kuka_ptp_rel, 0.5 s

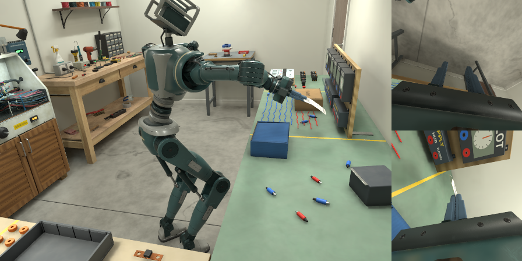R joints 123 78 -140 129 18 -87 17, 460 -458 200, 65 -64 -40, 29 -28 92, 0. L joints 127 86 -120 129 -94 83 13, 375 350 181, 25 -1 -97, 48 87 12, 40. Torso joints 371. Base. Camera -498 -1378 607, 38 84 -39, 89 -44 -8

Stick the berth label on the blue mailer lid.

R: PTP_REL {A1 -0.15, A2 -0.19, A3 -0.02, A4 -0.33, A5 0.08, A6 0.25, A7 0.10}
R: GRIP(0.3)
L: PTP_REL {A1 -0.10, A2 -0.37, A3 -0.08, A4 -0.22, A5 0.04, A6 -0.15, A7 0.11}
SET_base({forward -123.2, left 40.6, turn_left -0.16})
